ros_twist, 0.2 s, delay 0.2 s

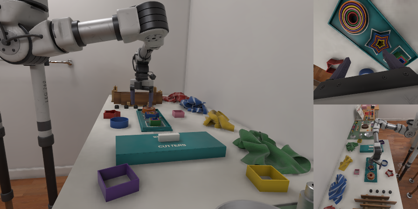R 448 428 84, 0 1 -100, 97 -22 0, 93. Base. Camera 727 -426 272, -22 95 -21, 97 23 4

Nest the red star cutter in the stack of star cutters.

twist: {linear: {x: -0.220, y: -0.028, z: -0.002}, angular: {x: 0.00, y: 0.00, z: 0.00}}
gripper: {position: 0.093}
cmd_vel: {linear: {x: 0.000, y: 0.000}, angular: {z: 0.00}}
